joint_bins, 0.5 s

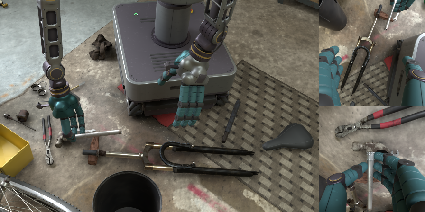R joints 76 115 20 38 -17 11 116, 380 -534 51, 27 10 -96, -95 17 -25, 16, tips 0 -28 232, 37 17 234, 0 17 235, -37 16 234. L joints -21 98 -17 96 -43 -23 74, 490 -108 347, 6 -33 -94, -98 -18 0, 202, tips 0 119 232, 37 -117 235, 0 -116 235, -37 -117 234. Torso joints 22. Camera 1372 -420 1402, -62 18 -76, 20 98 7

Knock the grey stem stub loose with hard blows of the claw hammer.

128 130 129 125 128 130 127 1 128 128 128 128 128 128 128 128 128 128 128 128 128 128 128 128 128 128 128 255 128 128 128 128 128 128 128 128 128 128 128 128 128
